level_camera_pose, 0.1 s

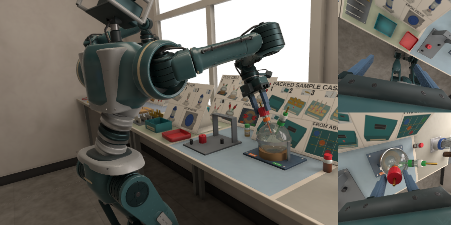R 350 260 1023, 22 91 -36, 45 -42 -79, 45. L -105 69 1374, 0 100 0, 72 0 -70, 110. Base. Camera 448, -2 23 97, 100 9 0
R587565506522591464545458421045 L474517593500600500572500430110 B500500500

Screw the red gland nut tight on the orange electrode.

R587565506522591464582463456045
